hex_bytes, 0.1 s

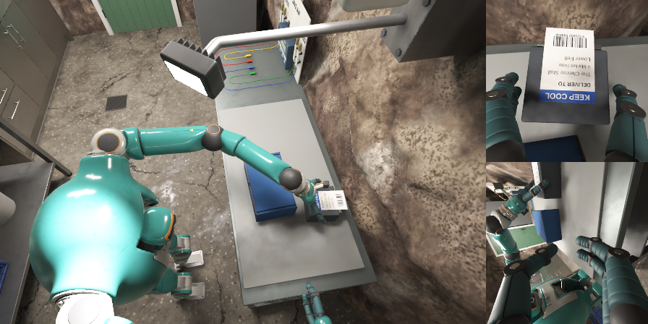R 171 866 53, -13 51 85, 7 86 -50, 28, tips 0 -23 145, 12 22 147, -12 22 147. L 263 924 371, 58 82 1, 2 0 -100, 126, tips 0 80 142, 12 -79 144, -12 -79 144. Base. Camera 1005, -3 86 51, 100 3 0

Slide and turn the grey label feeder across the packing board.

800800800800800800C788008008008008008008008008007FC800809800800800000800800800800800800800800800800800800
